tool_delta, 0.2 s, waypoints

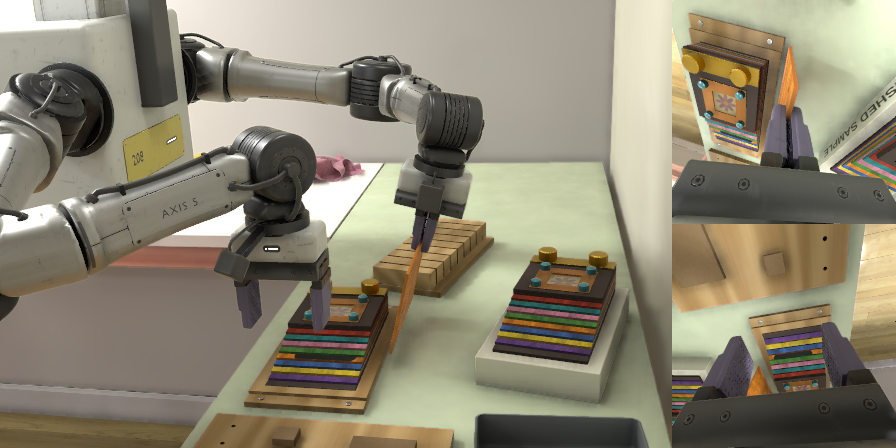R -80 381 875, 0 100 0, -97 0 24, 70. L 97 391 1130, -23 97 6, 95 24 -23, 2. Base. Camera 524, -2 30 95, 100 6 0

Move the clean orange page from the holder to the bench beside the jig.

R500500500 L500501502501500500498 B500500500
